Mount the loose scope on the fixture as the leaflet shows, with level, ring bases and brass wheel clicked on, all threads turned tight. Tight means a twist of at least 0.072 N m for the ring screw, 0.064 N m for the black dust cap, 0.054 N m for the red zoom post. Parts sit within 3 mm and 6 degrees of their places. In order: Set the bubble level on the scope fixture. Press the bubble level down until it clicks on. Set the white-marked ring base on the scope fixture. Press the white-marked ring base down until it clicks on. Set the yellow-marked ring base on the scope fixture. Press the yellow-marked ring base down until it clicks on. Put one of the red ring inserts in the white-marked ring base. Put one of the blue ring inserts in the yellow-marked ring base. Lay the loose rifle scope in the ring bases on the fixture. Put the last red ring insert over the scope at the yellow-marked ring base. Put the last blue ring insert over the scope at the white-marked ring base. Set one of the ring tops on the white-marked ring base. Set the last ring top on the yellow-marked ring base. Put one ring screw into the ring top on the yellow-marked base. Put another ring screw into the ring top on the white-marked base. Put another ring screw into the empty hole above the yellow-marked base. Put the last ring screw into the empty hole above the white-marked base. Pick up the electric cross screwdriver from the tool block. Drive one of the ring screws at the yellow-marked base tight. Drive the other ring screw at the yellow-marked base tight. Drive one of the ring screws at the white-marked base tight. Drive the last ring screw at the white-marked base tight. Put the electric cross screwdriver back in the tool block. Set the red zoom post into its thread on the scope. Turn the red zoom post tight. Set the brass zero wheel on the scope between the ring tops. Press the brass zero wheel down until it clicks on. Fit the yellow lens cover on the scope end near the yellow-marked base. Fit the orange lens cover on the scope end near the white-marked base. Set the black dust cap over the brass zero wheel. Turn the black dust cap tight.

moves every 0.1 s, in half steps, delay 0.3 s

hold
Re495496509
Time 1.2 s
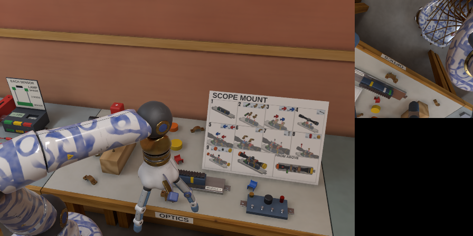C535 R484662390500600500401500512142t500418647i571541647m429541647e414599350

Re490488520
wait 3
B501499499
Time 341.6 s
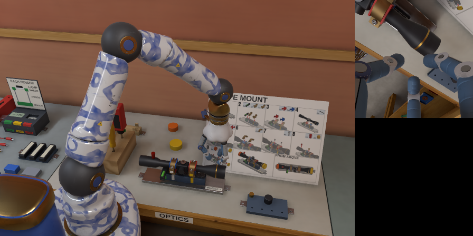C535 R529689461499600500599501487030t500477647i519512647m480512646e464578441

R582574473501522498500
R548596487501518498500
R518602497501514498500
R502580501501510498500
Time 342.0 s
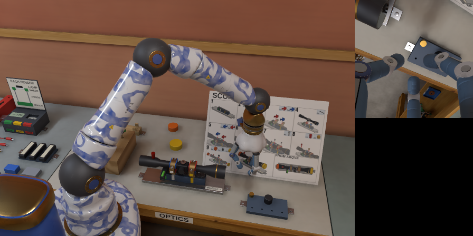C535 R552695453499600500595501469030t500477647i520512647m480512646e481590444

R499552502501506498500
R497524501
hold
hold
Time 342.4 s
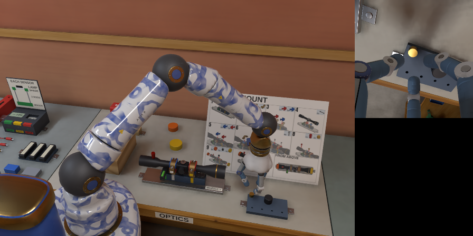C535 R557713452499600500592501461030t500477647i520512647m480512646e492602447

hold
R499514502
R498530503498500499500
R498536503
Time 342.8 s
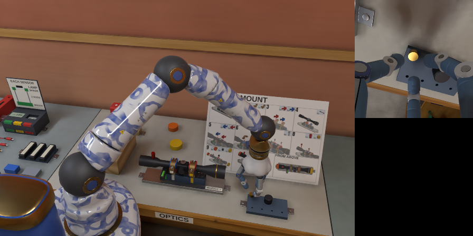C535 R556715452499600500592501460030t500477647i520512647m480512646e492603447

R499532502
R500520500
hold
hold
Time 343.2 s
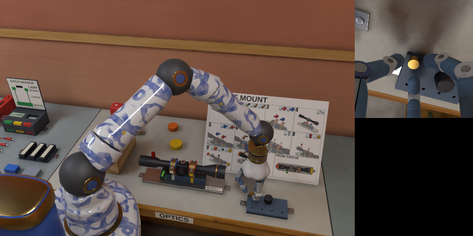C535 R556721453500600499592500460030t500477647i520512647m480512646e494606449

hold
Rt500506500i495497500m504498500
hold
Rt500506500i495497500m504498500
Rt500506500i495497500m504497500
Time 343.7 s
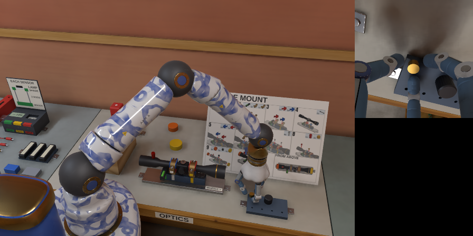C535 R556723453500600499592500460030t500477647i520512647m480512646e495607449

Rt500506500i495497500m504497500
Rt500506499i495497499m504497500
Ri499499499m505498500
Ri495497497m503498498
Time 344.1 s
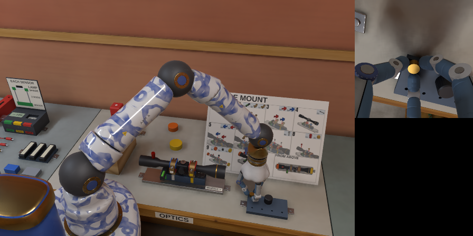C535 R556723453500600499592500460018t500484647i514509647m484509647e495607449

Rt500506497i491495495m507496496
Rt500505497i492495496m506497496
hold
Ri493496497
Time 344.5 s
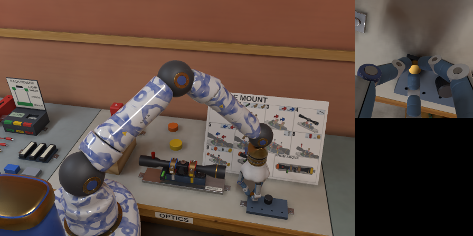C535 R556723453500600499592500460012t500488647i512507647m486508647e494607449

hold
hold
hold
hold
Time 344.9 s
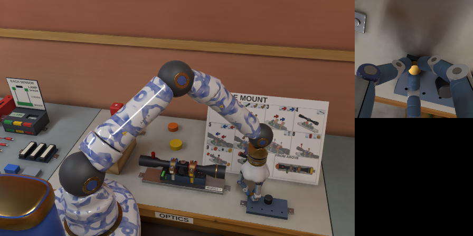C535 R556723453500600499592500460011t500488646i512507647m487508646e495607449

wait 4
R500484500
R500462500
R498430499500498500500
R497404501500496500500
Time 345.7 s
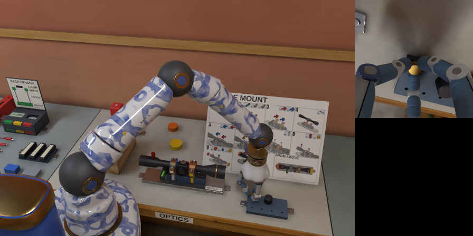C535 R556723453500600499592500460011t500488646i512507647m487508646e495607449

R491384504500494500500
R477382507497494501500t500506498i491496496m507496497
R445406520497492501500i490495495m508495496
R411436535497492501500t500507497
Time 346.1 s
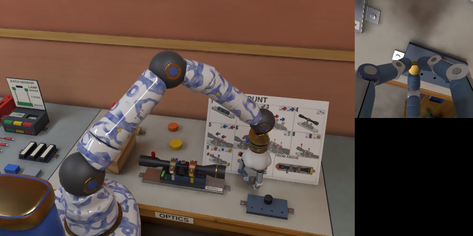C535 R556709453500600500592500461011t500488646i512507647m487508646e490600447

R390468543497492501500
R380490546498492503500
R379500548498492503500t500506497
R378502547498492503500
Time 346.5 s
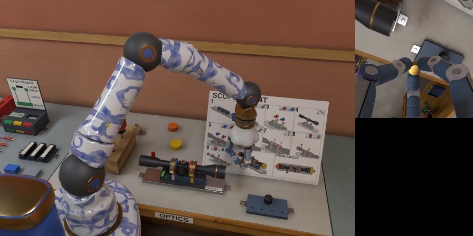C535 R545689457501600499594499466011t500488647i511507647m486507646e475586444

R378500547497492501500
R383502546497492501500
R403518537499494502500
R431534526i492495495m508496496
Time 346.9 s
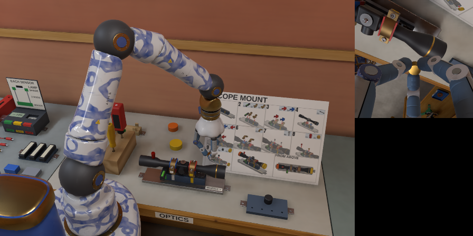C535 R520688467500600498596499472011t500488647i511507647m486507646e459577443

R466540514501498503500i491495495m509496496
R490536505t500504498i494496497m507498497
R500522500
hold
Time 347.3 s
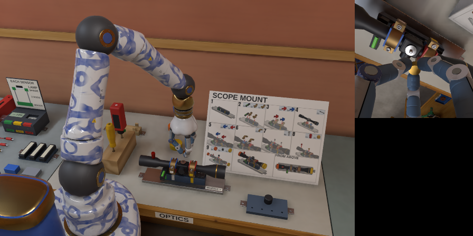C535 R498693475500600497597499476011t500488647i511507647m486507646e450574442

R500500500m506497497
hold
hold
R498508499
R498516499
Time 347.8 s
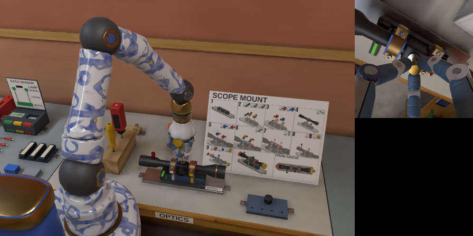C535 R498697475500600497597500477011t500488647i512507647m487508646e451576445

R498516499
R500510500
R501508498
R500508500
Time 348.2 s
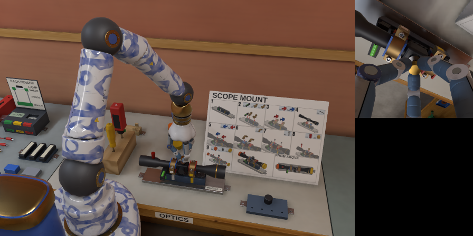C535 R498699475500600497597500477011t500488647i512507647m487508646e452577446

hold
hold
Ri492497496m506496497
hold
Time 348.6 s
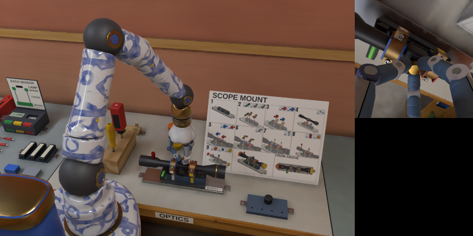C535 R498701475500600497597500477011t500488647i512507647m487508646e452577447

Rt500503499i494498498m504497498
Rt500501499i498499499m502500499
Rt500499500i501500500m500501500
Rt500499500i502500500m499501500
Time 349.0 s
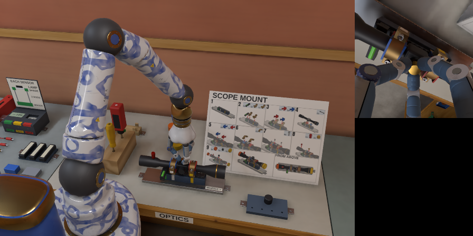C535 R498701475500600497597500477011t500488647i511507647m486507646e452578447

Rt500498500i502501500m499501500
Rt500497500i502501500m498501500
Rt500493500i505503500m495503500
Rt500491500i507504500m493504500
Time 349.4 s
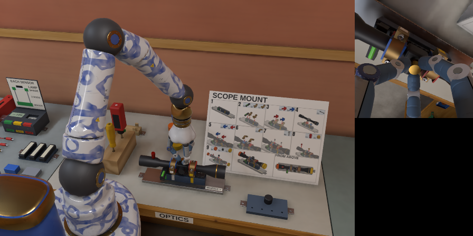C535 R498701475500600497597500477015t500487647i513508647m485508647e452578447

Ri506503499m495503500
Rm498501500
hold
hold
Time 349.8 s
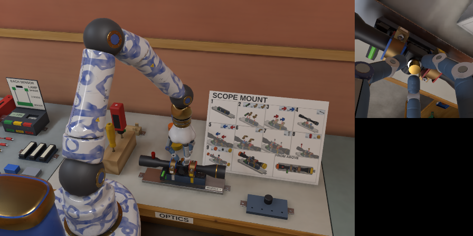C535 R498701475500600497597500477025t500480647i517510647m481511646e452577447

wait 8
R501486498
R502476497
R513476494503500499500
R526488492
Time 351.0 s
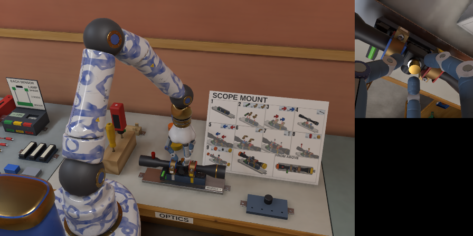C535 R498701475500600497597500477032t500476647i521512646m479512646e452577447

R531500491504500500500
R529510492
R518512494
R507510497
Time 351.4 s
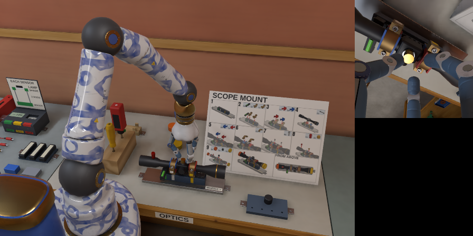C535 R501697473500600499597500477032t500476647i521512646m479512646e452576444

R500510500
R500514500
R502516501
R502518501t500498501
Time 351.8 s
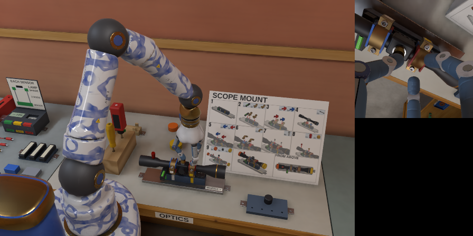C535 R504698472499600500597501477031t500477646i521512646m479512646e455577445

Rt500497501
R503516499t500497502
Rt500496503
hold
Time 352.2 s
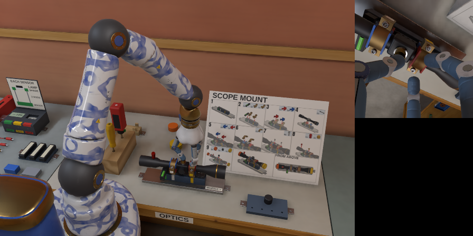C535 R504699472498600500597502477030t500478645i521512646m479512646e456578445

R503512502t500491503i504502500m496502500
R503500502t500483503i508505500m492505500
R502484501500498496500t500475502i513508500m487508500
R498468503504492493500t500469500i515509500m485509500
R494458513508484491500t500484499i513507500m487507500
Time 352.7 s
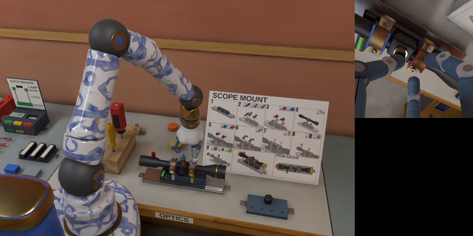C535 R504699472498600500597502477031t500478645i521512646m479512646e456578445

R486466546513470489500t500498499m492505500
R479478581521456485500t500505500
R473490605532442482500t500505500
R471496616540430485500i501501500
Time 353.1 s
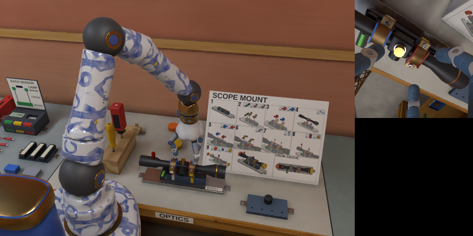C535 R504694474502600503599499483075t500448647i536521646m464521647e453575441

R474500620547424489500
R476506616548422494500
R480526610549424500500
R486552599550426507500
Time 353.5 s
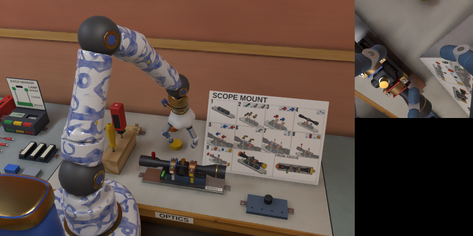C535 R499691494507596526597487522077t500453646i540523646m460523647e453573438

R496578568545436511500e656606506
R502590532535450512500e635616505
R501576510523468509500e593594501
R503552502515482507500e557564499
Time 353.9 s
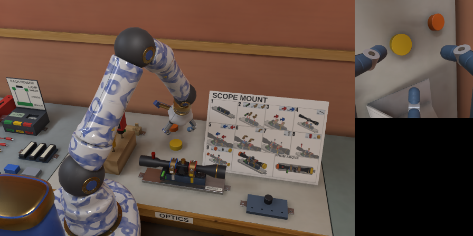C535 R494695516489585551576474559077t500453646i541523646m460524647e476583439

R503526499e526532500
Re511512497
hold
R498500499
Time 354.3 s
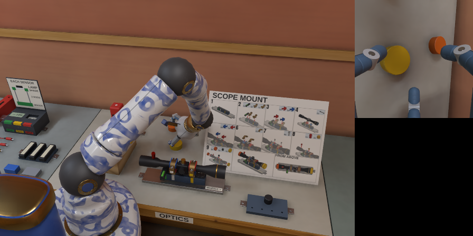C535 R492712523464572560556465575077t500453646i541523646m460524647e496602440

R497502501
R495510504
R492522509
R489534514
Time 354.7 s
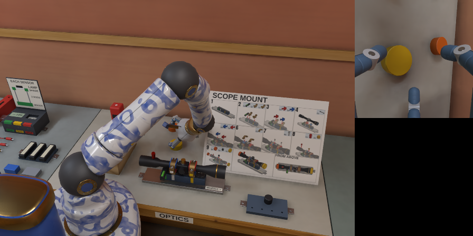C535 R493713523463571560555464575077t500453646i541523646m460524647e497603440

R488538516
R489534514499500502500
R493526512
R496514507500500500500
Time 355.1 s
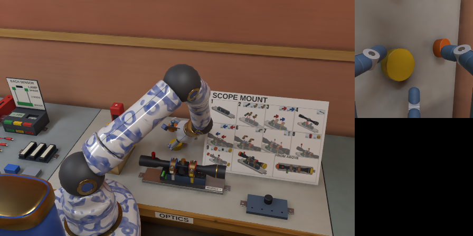C535 R491716524463571560555464575077t500453646i541523646m460524647e499607441

hold
hold
R499500502t500505500i495497500m504496500
Rt500511500i490494500m509494500
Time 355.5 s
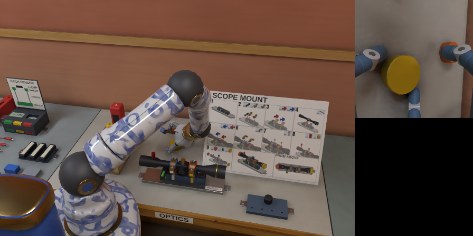C535 R489723527462571560556465576077t500454646i541523646m460524647e501612444

Rt500512500i490494500m510493500
Rt500504500i497498500m503498500
Rt500502500i496498499m505497499
R500498500t500505498i493496498m509494497
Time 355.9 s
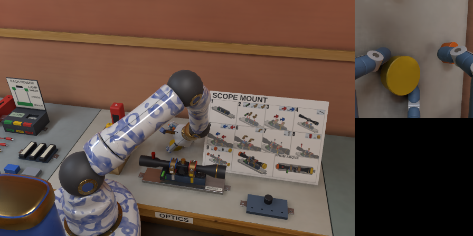C535 R489723527463571560555465576068t500459646i537521646m463521647e501612444

Rt500509498i490494497m512492496
Rm509492497
Rt500511498i493496498m510490497
Rm509488497
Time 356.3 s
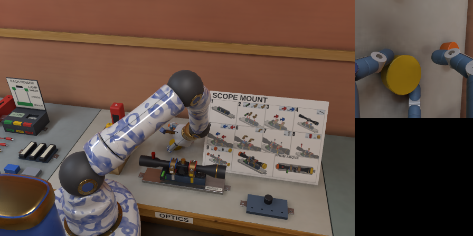C535 R489723527463571560555465576054t500463646i528516645m469520646e501612444

R500496500
R501482498m508487497
R499462497498504499500
R498428492491518495500
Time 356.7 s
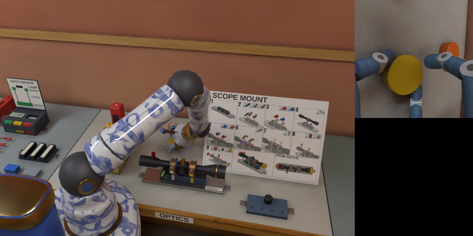C535 R489723527463571560555465576047t500465646i520512643m471521646e501612444

R497400482484532492500
R498392457475546492500
R504404437467554492500m508486496
R508436425468554495500
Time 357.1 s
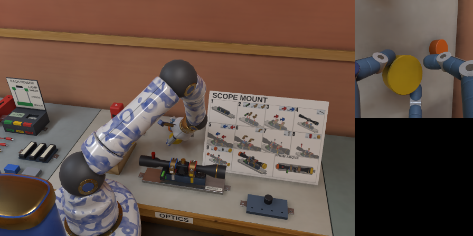C535 R489712526470574560561467572047t500465646i520511643m470521646e496603442

R512468423471550498500
R516492423469548500500
R521502424468550502500
R531504416463562508500
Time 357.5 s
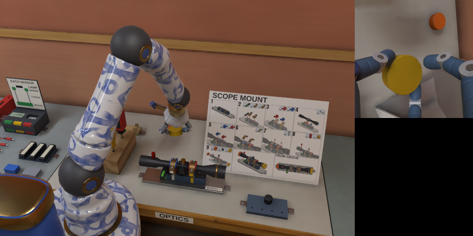C535 R491695512495586550583475550047t500464647i520511643m470520646e470579437

R544502405459572513500
R559498407456576518500
R571498410458580523500m508486497
R581496418461580530500
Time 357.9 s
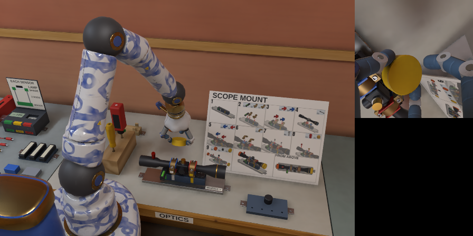C535 R497695494507596528598487517047t500464647i520511643m470520646e455574438

R587494422466578533500
R594492424473578537500
R598492424479578541500
R609498433487576544500
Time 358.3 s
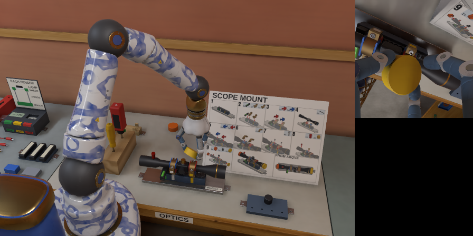C535 R511694476496600500593504462047t500464647i520511643m469519647e455579448

R616510444493572542500
R594536461498560534500
R561556474502548527500
R529558487504532516500
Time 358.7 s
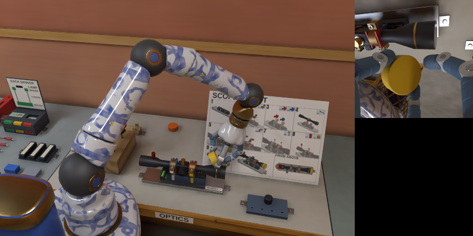C535 R532692462465593498554518418047t500464647i520511643m468519647e478595454

R509546494502516508500
R498526499501506503500
hold
hold
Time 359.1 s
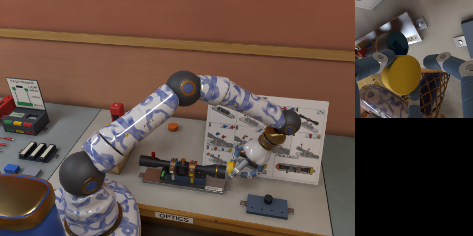C535 R543702457450586511523525406047t500464647i520511643m468519647e499614448

R500498500501500498500
hold
hold
R501508514
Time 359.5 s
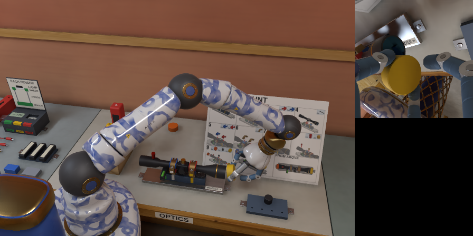C535 R543704457450586512521526406047t500464647i520511643m468519647e501616448

R499516525
R497518531501502498500
R497518528
R497520520
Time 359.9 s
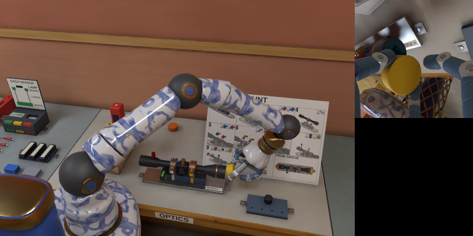C535 R543705459450586512521526406047t500464647i520511643m468519647e501616448

R498522508
R499518502
R498512499501500503500
R498508499502500513500
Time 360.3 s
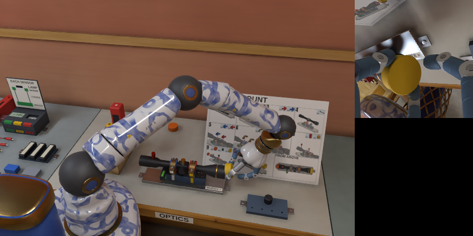C535 R542709464451586513521526406047t500464647i520511643m468519647e501619450

R498508499505500519500
R496510500506500525500
R493508500506500525500
R496506500505500519500
